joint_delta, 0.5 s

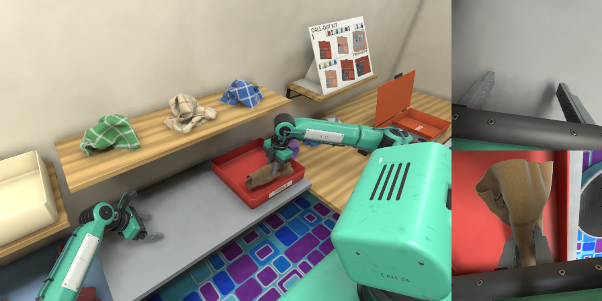R joints 86 59 -81 107 -89 91 -43, 565 -307 924, 4 9 -99, -100 -1 -4, 19. L joints 67 47 -68 88 109 -69 -57, 645 183 867, 0 -66 -75, -100 -2 1, 90. Torso joints 548. Base. Camera 65 281 1605, 64 -46 -61, -59 -81 -1

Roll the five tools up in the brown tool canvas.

R489502494497499500494493 B500500500
